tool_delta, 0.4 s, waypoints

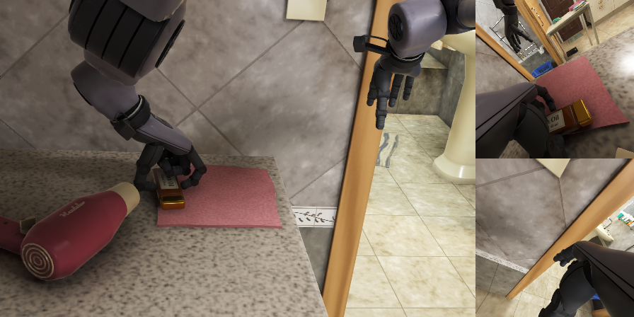R 299 400 1051, 0 100 0, 14 0 99, 96, tips 15 -12 123, 26 105 124, 5 106 125, -16 106 122, -40 102 103. L -75 499 872, 0 100 0, -90 0 -44, 25, tips 16 -18 109, 23 -73 109, 5 -44 75, -11 -40 67, -27 -38 59. Camera 506, 4 44 90, 100 -8 0

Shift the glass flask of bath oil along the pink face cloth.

R500500500 L501497495500500500483t500492498i500508498m500500498r500500498l500500499
